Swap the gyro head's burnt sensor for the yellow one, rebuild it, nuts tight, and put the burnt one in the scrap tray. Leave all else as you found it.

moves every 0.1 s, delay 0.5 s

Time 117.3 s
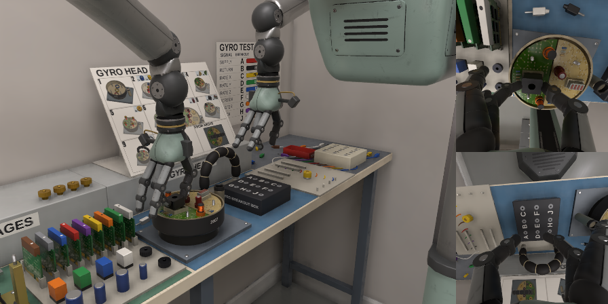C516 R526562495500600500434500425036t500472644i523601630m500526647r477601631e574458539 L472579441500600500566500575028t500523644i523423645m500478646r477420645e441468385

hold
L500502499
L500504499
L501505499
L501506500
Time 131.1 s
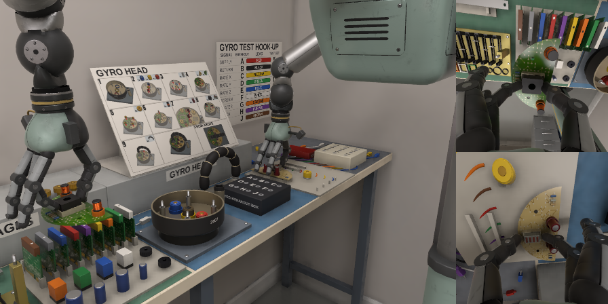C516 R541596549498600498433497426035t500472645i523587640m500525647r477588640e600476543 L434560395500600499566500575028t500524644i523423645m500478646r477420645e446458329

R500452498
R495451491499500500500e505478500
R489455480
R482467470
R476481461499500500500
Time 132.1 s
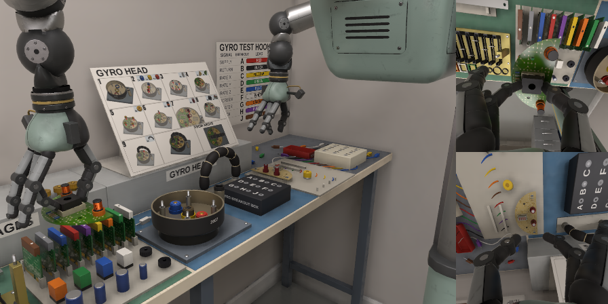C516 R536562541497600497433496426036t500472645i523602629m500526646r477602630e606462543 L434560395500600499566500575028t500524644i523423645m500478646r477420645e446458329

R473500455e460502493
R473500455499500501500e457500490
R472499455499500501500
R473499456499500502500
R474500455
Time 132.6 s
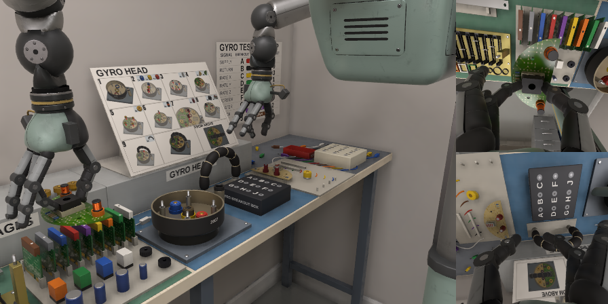C516 R520561516496600496433494426036t500472645i523602629m500526646r477602629e588462542 L434560395500600499566500575028t500524644i523423645m500478646r477420645e446458329

R473499455499500501500
R473499455498499501500e460503476
R473499455e461502475
R473499456499500502500e463504472
R473501456e464507469
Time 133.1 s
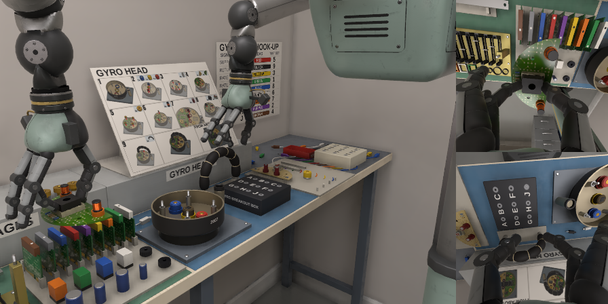C516 R505561491494600494433492426036t500472645i523602629m500526646r477602629e565464536 L434560395500600499566500575028t500524644i523423645m500478646r477420645e446457329

R475505458499500501500e467508467
R479515463499500501500e474513470
R483527472499500502500e480520474
R491534483e488522482
R497531493
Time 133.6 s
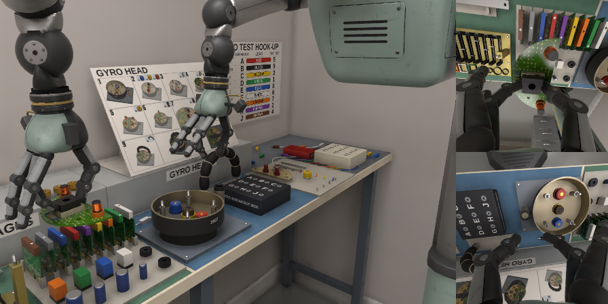C516 R489561466493599492434489426036t500472645i523602629m500526646r477602629e542466522 L434560395500600499566500575028t500524644i523423645m500478646r477420645e446458329

R501521499
R502508501
hold
hold
R502507500
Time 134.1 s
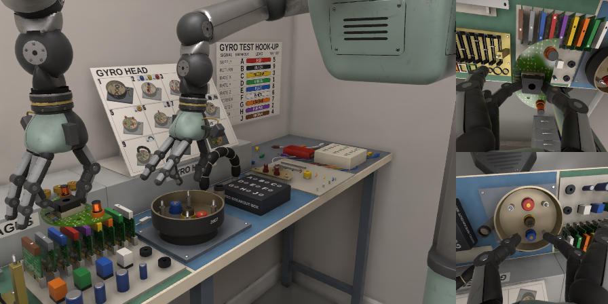C516 R477572448492599491434487426036t500472645i523602629m500526646r477602629e529474507 L434560395500600499566500575028t500524644i523423645m500478646r477420645e446458329

R502515500
R502516500
R501514500
R501513500
R502512501
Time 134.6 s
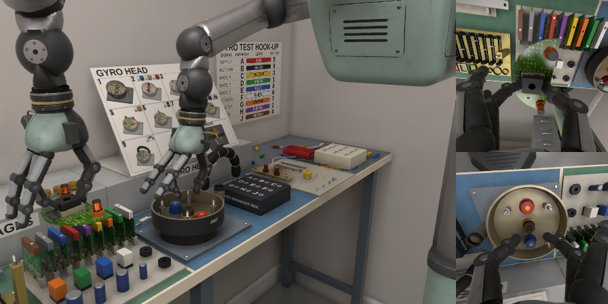C516 R477577448491599490434487426036t500472645i523602629m500526646r477602629e529478506 L434560395500600499566500575028t500524644i523423645m500478646r477420645e446458329

R502507500
hold
hold
hold
Rt500504500m500497500
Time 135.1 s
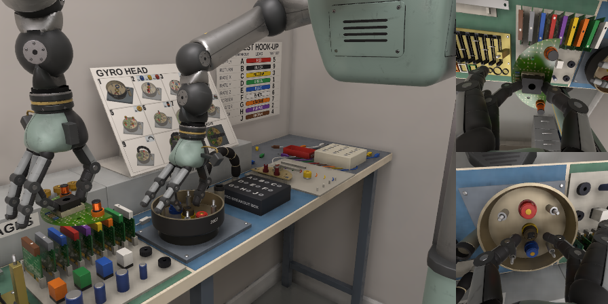C516 R477586448491599490434487426036t500472645i523602629m500526646r477602629e529483504 L434560395500600499566500575028t500524644i523423645m500478646r477420645e446458329

Rt500505500m500496500
Rt500505500
Rt500505500m500496500
Rt500505500m500496500
Rt500505500m500496500
Rt500500499m500496500
Rt500503499m500497499
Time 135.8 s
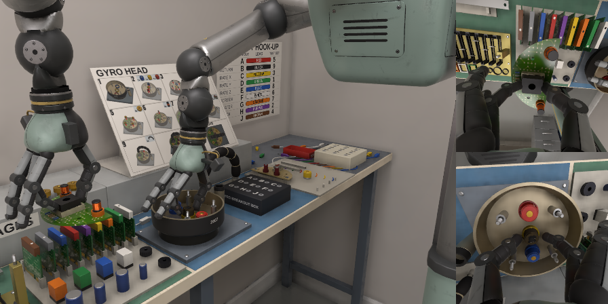C516 R477588448491599490434487426032t500474645i523602629m500524646r477602629e529484504 L434560395500600499566500575028t500524644i523423645m500478646r477420645e446458329

Rt500509497i500498502m500488496r500496503
Rt500514495i500495505m500481492r500494505
R502495500t500516494i500493506m500479491r500494505
R501488500i500493505r500494505
R501483500i500494505r500494505
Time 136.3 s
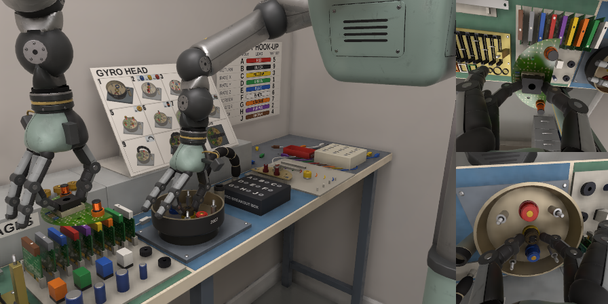C516 R477588448491599490434487426024t500478645i523602629m500520647r477602629e529484504 L434560395500600499566500575028t500524644i523423645m500478646r477420645e446458329

R502482500t500510497i500493505m500486495r500493505
R503478501t500506498i500493504m500491497r500493504e499484503
R503471503i500494504r500496503
R512472511500499500500t500507498i500495503r500495503
R527482524500498500500i500494503r500495503
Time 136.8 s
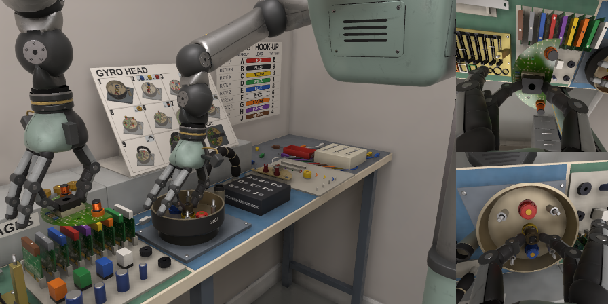C516 R477584448491599490434487426020t500480644i523595636m500518646r477595636e529483504 L434560395500600499566500575028t500524644i523423645m500478646r477420645e446458329

R537491535500498500500i500497502r500498501
R541497538500497499500i500497501r500498501
R541499538500497499500i500497501e537494533
R540499537500497500500i500498501r500498501e540493531
R540499536500497500500i500497501e542495528
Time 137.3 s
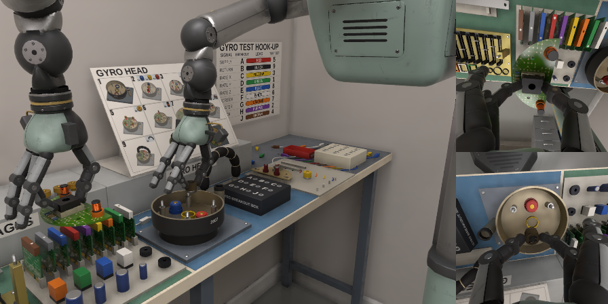C516 R481572451491599490435487426021t500480645i523586641m500519646r477587641e531475509 L434560395501600500566500575028t500524644i523423645m500478646r477420645e446458329

R541500536500497499500i500497501r500498501e545496526
R541500537500497499500e549497524
R540499537500497500500e550494520
R541500538500497500500
R540500537500497500500
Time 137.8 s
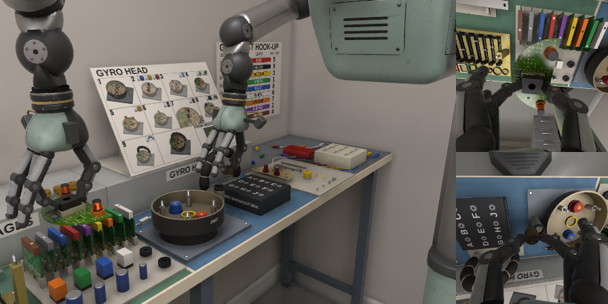C516 R502570472491599490439487422021t500480645i523581644m500519646r477583643e551471528 L434560395500600499566500575028t500524644i523423645m500478646r477420645e446458329

R541500537500497499500
R540499537500497499500t500509497m500489496r500499500
R540499537500497500500t500508498m500490497
R540499536500498500500t500509497m500487496r500499500
R540499537500498500500t500511496m500485495r500497501e550496494
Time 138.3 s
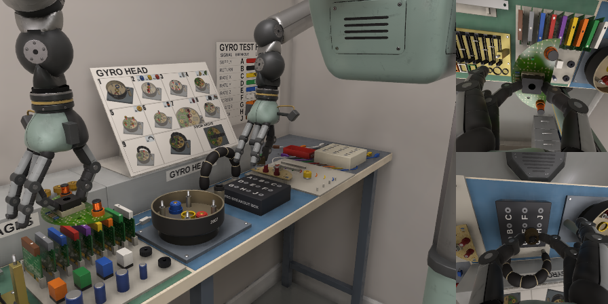C516 R524571493492599489443487419021t500480645i523578645m500519646r477582644e579468541 L434560395500600499566500575028t500524644i523423645m500478646r477420645e446458329

R540500537500497500500t500512496m500483494e547495491
R540500537500497500500t500513495m500481493
R540499537501497499500t500515494m500479491
R540499537501497499500
R539500536500497500500
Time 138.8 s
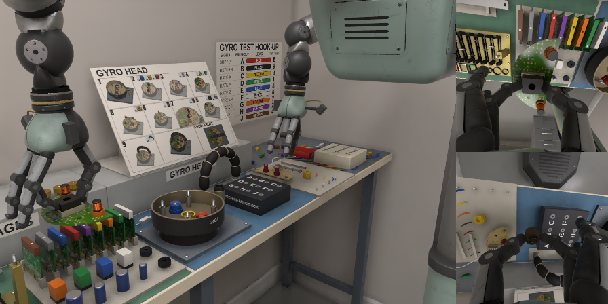C516 R544570511493599489447487416021t500480645i523578645m500519646r477581644e611467542 L434560395500600499566500575028t500524644i523423645m500478646r477420645e446458329

R539502536500497500500
R538506535500497499500
R532515529
R522528520501499500500
R513536511501499500500
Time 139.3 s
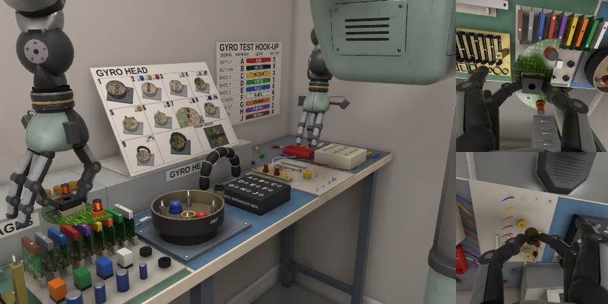C516 R568571534493599488453487413020t500481645i523578645m500519646r477578645e637467535 L434560395500600499566500575028t500524644i523423645m500478646r477420645e446458329

R505539504
R501535500
R500525498
R501517498
R501514499
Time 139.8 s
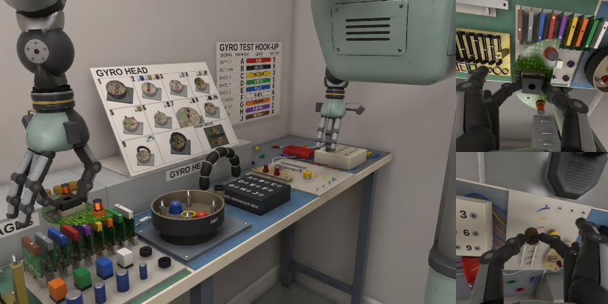C516 R584580550494599488456486411020t500481645i523578645m500519646r477578645e645469530 L434560395500600499566500575028t500524644i523423645m500478646r477420645e446458329

R501510499t500512495i500499500m500482493
R500504499t500507498m500489497r500499501
Rt500506498m500489497
Rt500508498m500487496r500499500
Rt500510497m500484495
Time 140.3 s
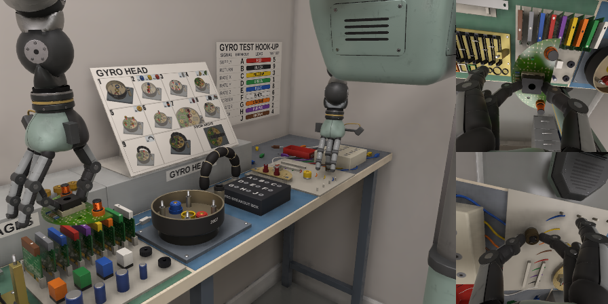C516 R585596550494599488456487411020t500481645i523578645m500519646r477578645e638473534 L434560395500600499566500575028t500524644i523423645m500478646r477420645e446458329

Rt500505499m500492498
Rt500499500m500500501r500501500
Rm500501500
Rt500499500
Rt500499500m500501499
Rt500498500i500502499r500501499
Rt500494500i500505498m500505500r500504498
Rt500493500i500515493r500513493
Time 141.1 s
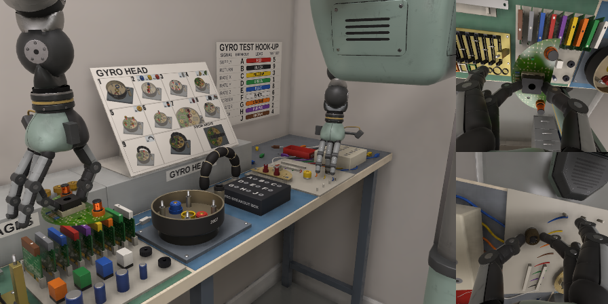C516 R585598550494599488456487411023t500480645i523577645m500521647r477578645e636473535 L434560395500600499566500575028t500524644i523423645m500478646r477420645e446458329

Rt500495500i500515492m500503500r500517490
Ri500515490r500515490
R501495499i500510492r500512491
R501488499i500509493r500508493
R500480499r500506496
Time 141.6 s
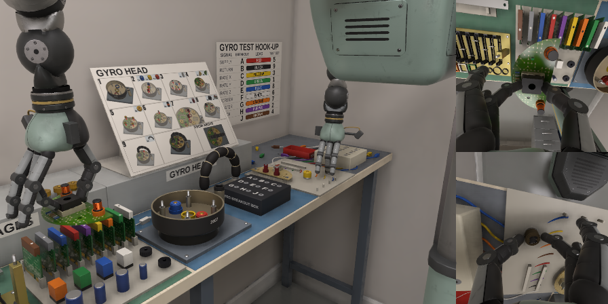C516 R585598550494599488456487411030t500476645i523580644m500524646r477580644e636473535 L434560395500600499566500575028t500524644i523423645m500478646r477420645e446458329

R499474498
R489475493i500501499
R474484484
R464493479
R462498478
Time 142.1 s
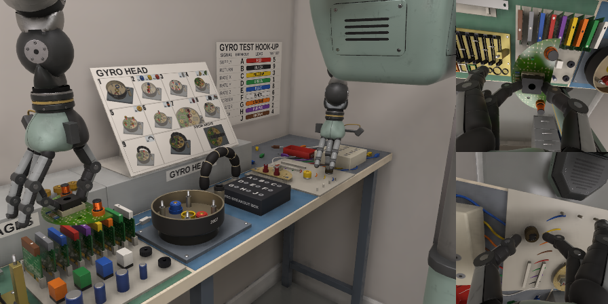C516 R585595550494599488456487411035t500472645i523600631m500525646r477600631e638473534 L434560395500600499566500575028t500524644i523423645m500478646r477420645e446458329

R468499481
R478499486
R488499491
R496499496
hold
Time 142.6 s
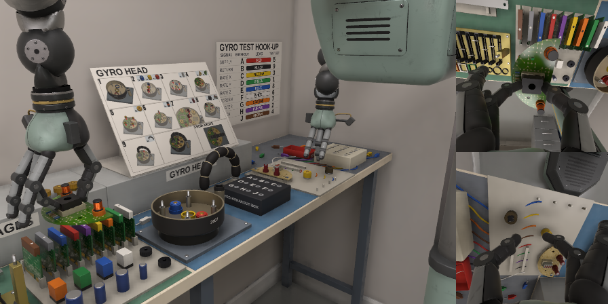C516 R573586543494599488456487411035t500472645i523602629m500525646r477602629e637471535 L434560395500600499566500575028t500524644i523423645m500478646r477420645e446458329

hold
hold
hold
hold
hold
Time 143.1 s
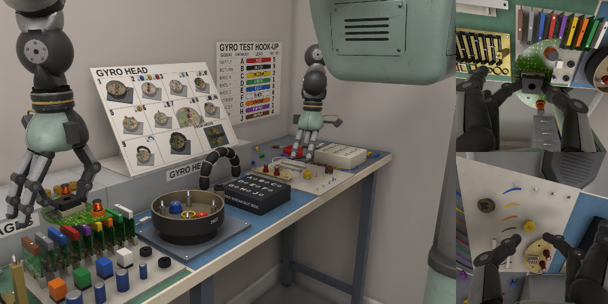C516 R564586538494599488456487411035t500472645i523602629m500525646r477602629e628472538 L434560395500600499566500575028t500524644i523423645m500478646r477420645e446458329

hold
R500508498
R500517498
R501520499
R500518500
R500515500
R501511499
R501506499
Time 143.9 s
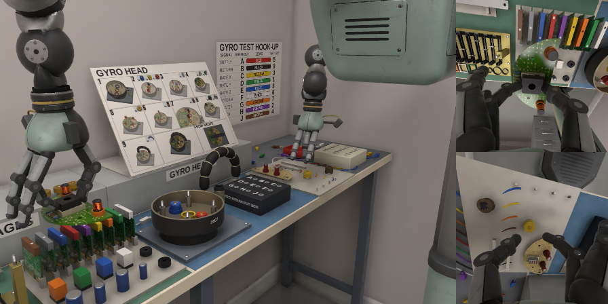C516 R564587538494599488456487411035t500472645i523602629m500525646r477602629e628473538 L434560395500600499566500575028t500524644i523423645m500478646r477420645e446458329

hold
hold
hold
hold
Rt500501500m500499500
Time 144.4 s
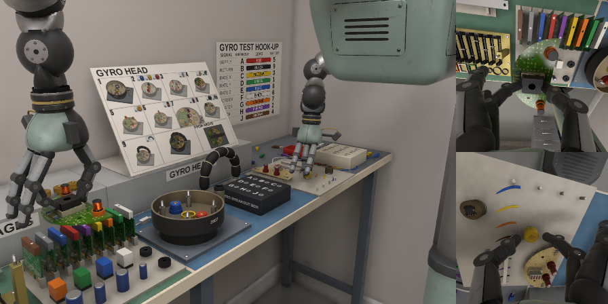C516 R564597538494599488456487411035t500472645i523602629m500525646r477602629e624476539 L434560395500600499566500575028t500524644i523423645m500478646r477420645e446458329

Rt500505500m500496500
hold
Rt500505500m500496500
Rt500505500m500496500
Rt500505500m500496500
Rt500505500m500496500
Rt500502499m500497499
Rt500507497i500497503m500488496r500497503
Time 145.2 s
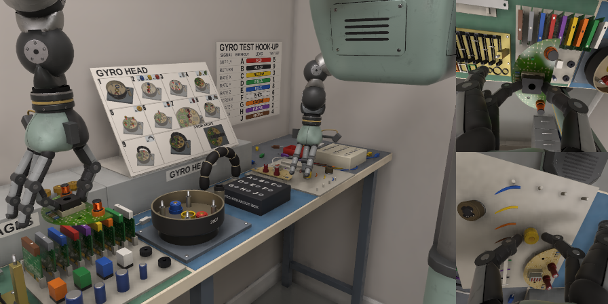C516 R564597538494599488456487411030t500475645i523602629m500523646r477602629e623477539 L434560395500600499566500575028t500524644i523423645m500478646r477420645e446458329

R501500499t500512495i500494505m500480492r500494505
R501498499t500514494i500494505m500478491r500494505
R501490499t500515495i500494505r500494505
R500480500i500494505r500494505
R501468500t500514495i500493505r500493505
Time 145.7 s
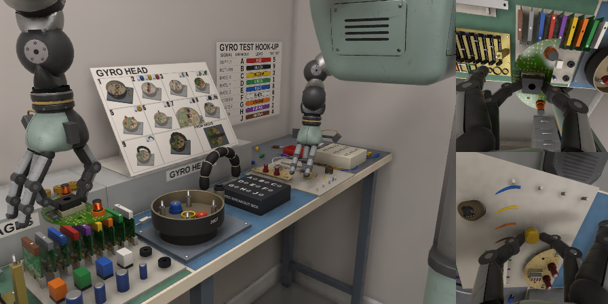C516 R564597538494599488456487411023t500479645i523602629m500520647r477602629e624477539 L434560395500600499566500575028t500524644i523423645m500478646r477420645e446458329

R501458499
R500451498
R497448495i500496503r500496503
R488452487500501500500i500495503r500495503
R479460477500502500500i500496502r500497502e489489506
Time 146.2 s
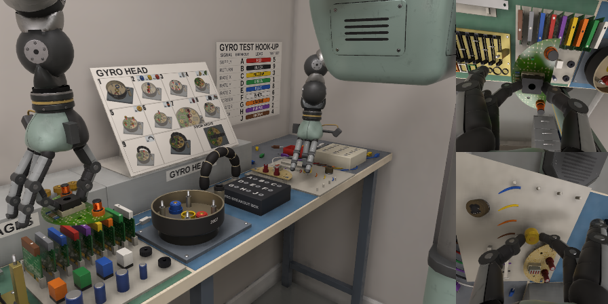C516 R564592538494599488456487411020t500481644i523594637m500518646r477594637e626475539 L434560395500600499566500575028t500524644i523423645m500478646r477420645e446458329

R471475468500503499500i500499500r500499500e474491510
R465487463500503499500i500499501r500499500e462495513
R463496461499503499500i500496502e455498513
R463498460499504500500i500497501r500497502
R464499460500504501500i500501499r500496502
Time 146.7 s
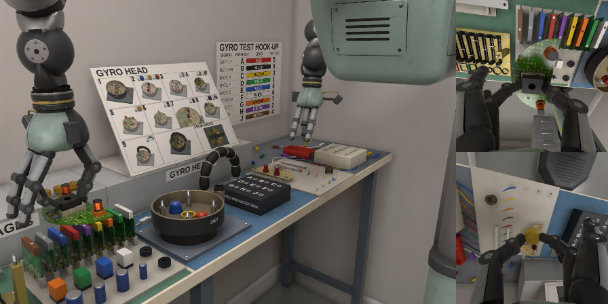C516 R560566534493599489455487411020t500481644i523586642m500518646r477586642e634469536 L434560395500600499566500575028t500524644i523423645m500478646r477420645e446458329

R463499459500503501500i500499500
R463499460500503500500i500497501r500499500
R463499460500503500500r500498501e442500498
R464500460500504501500i500496502r500498501e443499493
R464499460500504501500
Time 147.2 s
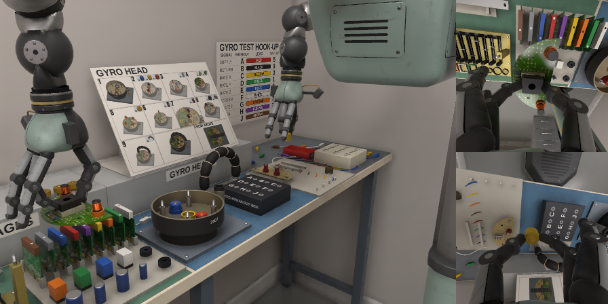C516 R540561514494599489449487415020t500481644i523582644m500518646r477584643e614466542 L434560395500600499566500575028t500524644i523423645m500478646r477420645e446458329

R464499460499503501500
R464500461499503500500
R464499461500504500500
R464498461500504501500
R463499461500503501500e453501470
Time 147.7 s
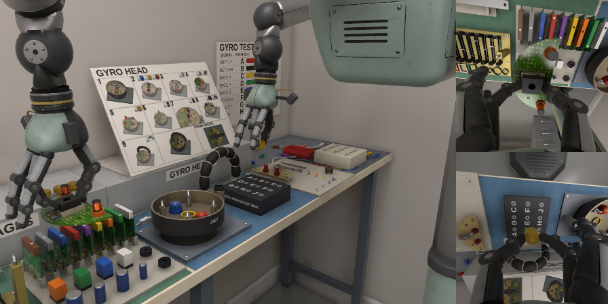C516 R519561492493599490444488418020t500481644i523579645m500518646r477580645e583467542 L434560395500600499566500575028t500524644i523423645m500478646r477420645e446458329

R464499460500503501500
R465499461500504501500
R466502462500504501500
R470511468500503501500
R478521476
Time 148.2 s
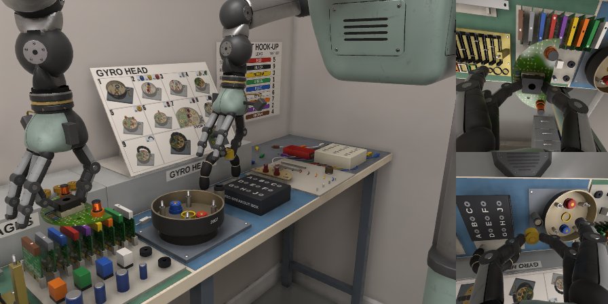C516 R498561470492599490438487422020t500481644i523578645m500518646r477579645e554469530 L434560395500600499566500575028t500524644i523423645m500478646r477420645e446458329

R489529487 L502498501
R498532497e496518491
R502528501e499514496
R502521501
R502510500
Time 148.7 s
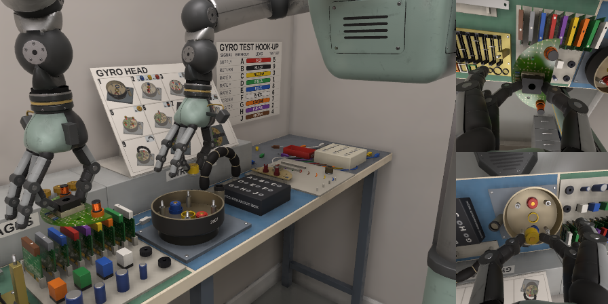C516 R479564450492599491434488426020t500481644i523578645m500518646r477579645e532472511 L434560395500600499566500575028t500524644i523423645m500478646r477420645e446457329

hold
R502500500
hold
hold
hold
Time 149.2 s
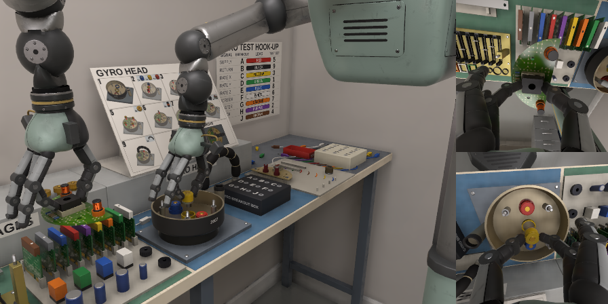C516 R477579448491599490434487426020t500481644i523578645m500518646r477579645e529481505 L434560395500600499566500575028t500524644i523423645m500478646r477420645e446458329

R502498501
hold
R502499500500501500500
R502499500
hold
hold
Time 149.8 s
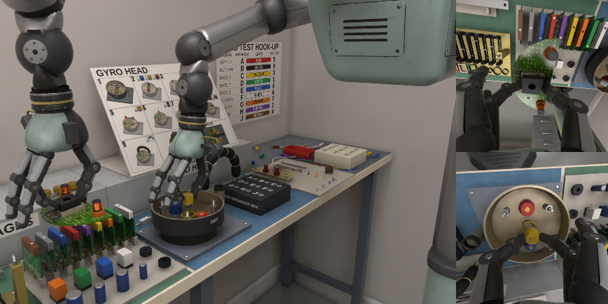C516 R477580448491599490434487426020t500481644i523578645m500518646r477579645e529481505 L434560395500600499566500575028t500524644i523423645m500478646r477420645e446458329

Ri500509495r500509495
hold
Ri500509495r500509495
Ri500509495r500509495
Ri500509495r500508494
Ri500508494r500507495
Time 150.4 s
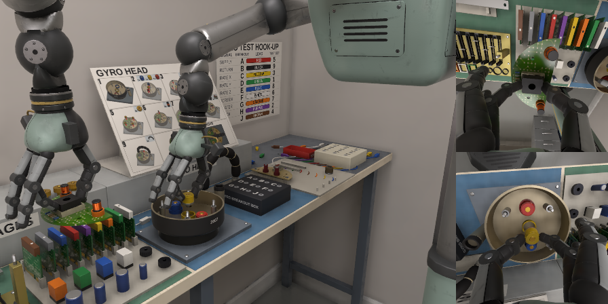C516 R477579448491599491433487427020t500481644i523578645m500518646r477579645e529481506 L434560395500600499566500575028t500524644i523423645m500478646r477420645e446458329

Ri500506495r500506495
Rr500507494
hold
hold
R501505501
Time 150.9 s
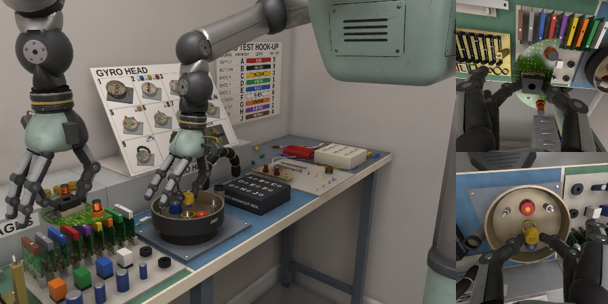C516 R477579448491599491433487427020t500481644i523592638m500518646r477593637e529481506 L434560395500600499566500575028t500524644i523423645m500478646r477420645e446458329

R501510501
R502511500
R501509500
R501509501
R502509501
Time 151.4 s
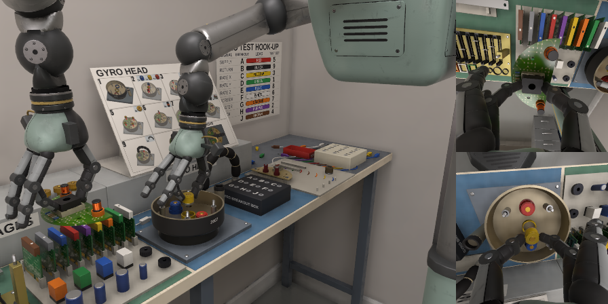C516 R477579448491599491433487427020t500481644i523593637m500518646r477601630e529481506 L434560395500600499566500575028t500524644i523423645m500478646r477420645e446458329

R502508500
R501507500
R501504500
R502501500
hold
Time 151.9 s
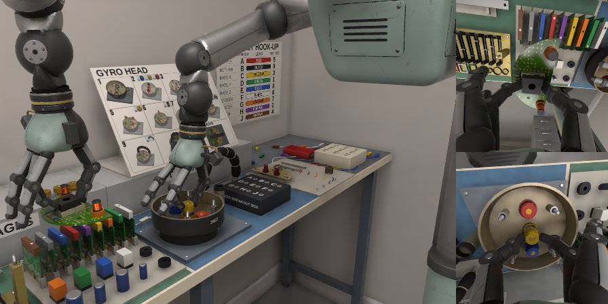C516 R477585448491599491433487427020t500481644i523593637m500518646r477601630e530485505 L434560395500600499566500575028t500524644i523423645m500478646r477420645e446458329

hold
Rt500507498i500502499m500489497r500501499
Rt500499500i500501500m500499500r500499500
Rm500501500r500499500
Rt500499500r500500501
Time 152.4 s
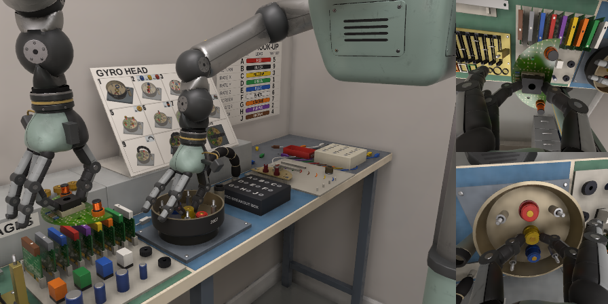C516 R477588448491599491433487427020t500481644i523593637m500518646r477601630e530487504 L434560395500600499566500575028t500524644i523423645m500478646r477420645e446458329

Rt500499500r500501500
Rm500500499
Rt500494500m500504500r500500499
Rt500492500i500506496m500506500r500503497
Rt500492500r500504496
Rt500496500i500506495m500503500
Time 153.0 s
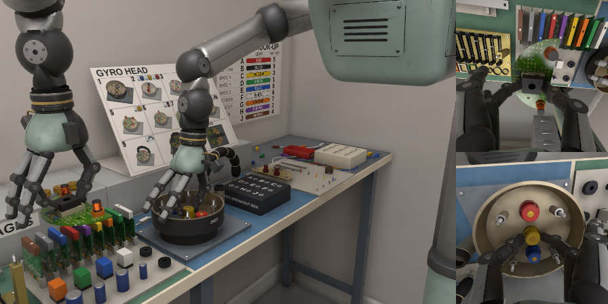C516 R477589448491599491433487427024t500479644i523593637m500521646r477602629e530487504 L434560395500600499566500575028t500524644i523423645m500478646r477420645e446458329

R501494500t500499500i500506495
R501486500i500505496
R501478500
R502472501e499483504
R502464502e499478505
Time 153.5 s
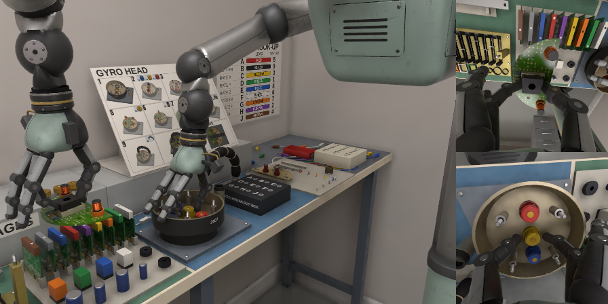C516 R477589448491599491433487427036t500472645i523597634m500526646r477599632e530487504 L434560395500600499566500575028t500524644i523423645m500478646r477420645e446458329

R503455504e501473508
R510456513e508473516
R520467529501500499500e519476526
R527480541e525474529 Le499500503
R530491546501500498500e529478531
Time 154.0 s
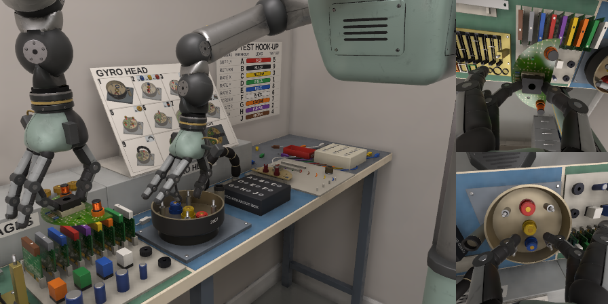C516 R477578448491599491433487427037t500472645i523602629m500526646r477599633e530482506 L434560395500600499566500575028t500524644i523423645m500478646r477420645e446458329

R531498547501500498500e533488530
R531500546501500498500
R529499545
R530500546502500498500
R531499546
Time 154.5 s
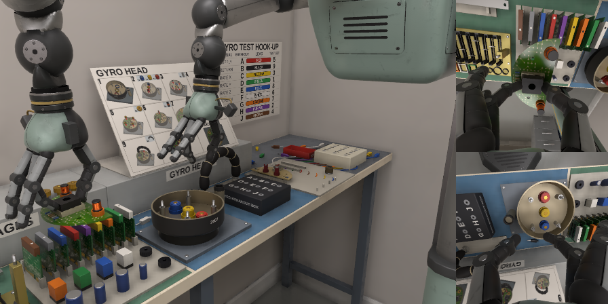C516 R486561462492599492433488426037t500472645i523602629m500526646r477599633e538467517 L434560395500600499566500575028t500524644i523423645m500478646r477420645e446458329

R531499546501500499500e540494517
R531500546502500499500e539494515 Le499498503
R530499546502500498500e537496512
R530499546e538495510
R531500546501500499500
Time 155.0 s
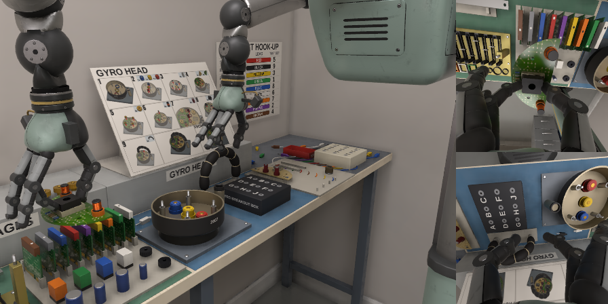C516 R502561488494600494433492426037t500472645i523602629m500526646r477599633e558463533 L434560395500600500566500575028t500524644i523423645m500478646r477420645e446458329

R530499546502500499500
R531500546502500498500
R530500545
R530501545501500499500
R528509542502500499500e520502499
